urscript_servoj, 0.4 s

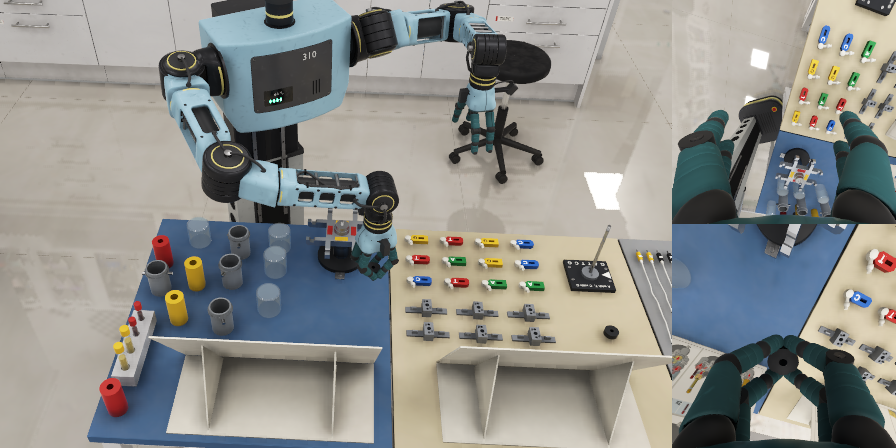R joints 79 8 -95 76 81 -81 -15, 475 24 160, 0 0 -100, 11 99 0, 0, tips 19 -8 129, 19 7 129, -19 6 129, -19 -7 130. L joints 127 108 -114 134 -90 105 13, 303 390 305, 0 0 -100, 96 -26 0, 112, tips 19 66 131, 19 -66 131, -19 -66 131, -19 66 131. Torso joints 801. Base. Camera 1309 -533 1226, -64 35 -68, 46 89 2
servoj([1.3749, 0.1436, -1.6591, 1.3280, 1.4069, -1.4116, -0.2558]) # right
rq_move(255) # right
set_thumb([0.019, -0.008, 0.129]) # right
set_index([0.019, 0.007, 0.129]) # right
set_middle([-0.019, 0.006, 0.129]) # right
set_ring([-0.019, -0.007, 0.130]) # right
servoj([2.2080, 1.8788, -1.9842, 2.3419, -1.5631, 1.8410, 0.2355]) # left
rq_move(0) # left
set_thumb([0.019, 0.066, 0.131]) # left
set_index([0.019, -0.066, 0.131]) # left
set_middle([-0.019, -0.066, 0.131]) # left
set_ring([-0.019, 0.066, 0.131]) # left
set_torso([0.801])
set_base([0.000, 0.000, 0.0000])

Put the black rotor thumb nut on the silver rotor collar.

servoj([1.3799, 0.1531, -1.6600, 1.3614, 1.4030, -1.4169, -0.2328]) # right
set_thumb([0.018, -0.001, 0.126]) # right
set_index([0.019, -0.007, 0.123]) # right
set_middle([-0.019, -0.007, 0.122]) # right
set_ring([-0.019, 0.007, 0.122]) # right
servoj([2.2106, 1.9084, -1.9706, 2.3632, -1.5647, 1.8560, 0.2293]) # left
set_base([-0.022, 0.003, 0.0000])
